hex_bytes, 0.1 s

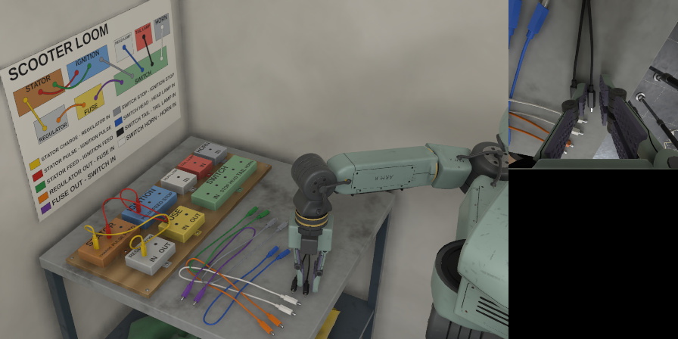R 103 870 901, 0 100 -4, 99 0 -15, 17. Base. Camera 892, -1 56 83, 100 1 0

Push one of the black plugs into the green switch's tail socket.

7FD7FF80E800800800DA9800800800
